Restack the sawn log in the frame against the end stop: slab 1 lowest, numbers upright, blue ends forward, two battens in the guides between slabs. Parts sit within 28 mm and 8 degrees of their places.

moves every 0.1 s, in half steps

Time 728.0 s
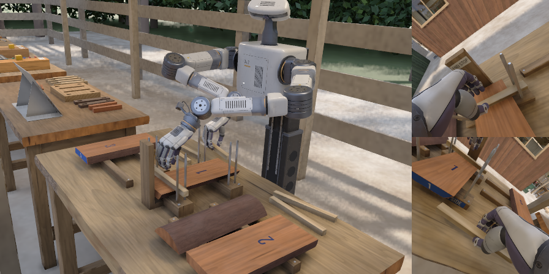C521 R518651628499600493416495445015t516532624i520562625m504561625r487560622l473559609e468576675 L475633544488599506576505564027t515475624i521432626m504433625r487432622l472430609e582580552

R501394456500496500500e498436502 L544392481527468498500e522474490
R500396451500494500500 L546392477527466498500e532452489
R499398447500494500500t499516495e502462502 L553398475527466498500t500506501i500494500m500493501r500494500l500494500e536444492
R500402441500494500500e511444496 L570414467529466499500t500514501i500486500m500485501r501488500l501488500
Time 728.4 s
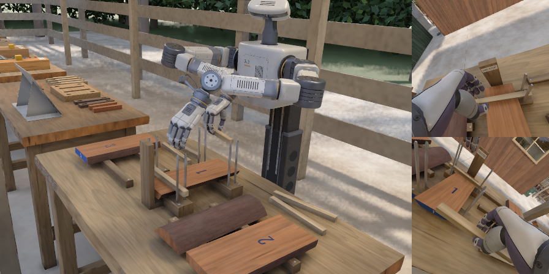C521 R517629618499600493418495442015t516532624i520562625m504561625r487560622l473559609e468564675 L485611540486597521559491580033t515477624i521429626m504429625r487428622l472426609e589571550

R501408435500494500500e518438491 L588442462531464499500m500486500r501488500
R503416423500494500500 L603470455529464499500t500509500r500491500
R503428411500494500500 L610490450529466499500l500496500
R501452401500494500500 L608502451527468498500
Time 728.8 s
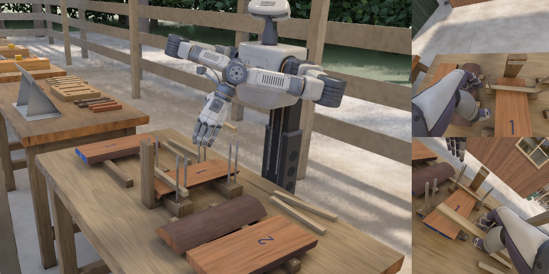C521 R518614602499600493421495439015t515532624i520562625m504561625r487560622l473559609e473553672 L506606532479591536538474589055t515488625i521418626m504417625r487417622l473416609e605569548

R500474392498494500500e532526455 L601504456525472498500
R498494390e537542448 L579502467519478497500
R499506396500496500500e541534450 L555500477513484498500
R500510417498496502500e540520458 L526500488506492499500
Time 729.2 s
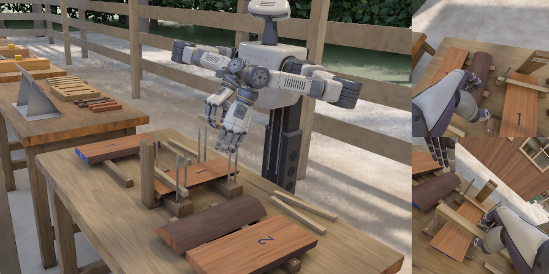C521 R518612580500600494423496436015t515532624i520562625m504561625r487560622l473559609e480558663 L520606526474586543524463590056t515488625i521418626m504417625r487417622l473415609e618570549

R500512443t498516495e527526470
R498510473e510522488
R497506491
hold
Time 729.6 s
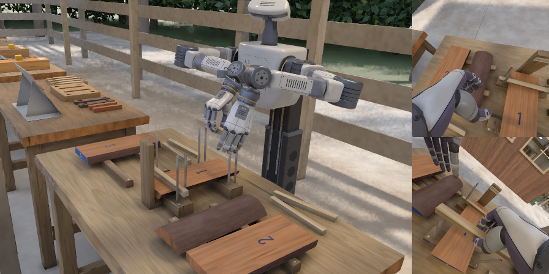C521 R518614575499600493423495436015t515532624i520562625m504562625r487560622l473559609e484562659 L520606526474586543524462589056t515488625i521418626m504417625r487417622l473415609e619570549

hold
hold
R502510498500498500500
R504522501
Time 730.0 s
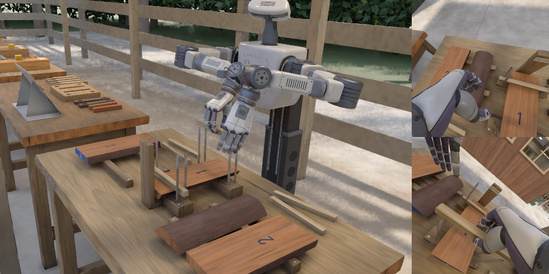C521 R518615575499600492424495435015t515531624i520562625m504561625r487560622l473559609e484562659 L521606526474586543524462590056t515488625i521418626m504417625r487417622l473415609e619570549

R504530501e498532498
R502536500e496548499 L500500500
R500552500e498554498
R498570500i500492498m500496498e500564500
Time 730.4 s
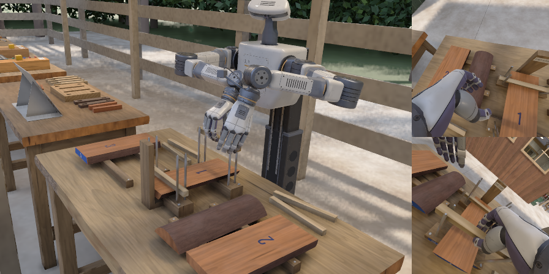C521 R518624575499600492424495435015t515531624i520562625m504561625r487560622l473559609e483570658 L520606526474586543524462590056t515488625i521418626m504417625r487417622l473415609e619570549

R500590500e501582504
R500600500e510598504
R500596500e509584508
R500580500e511560504
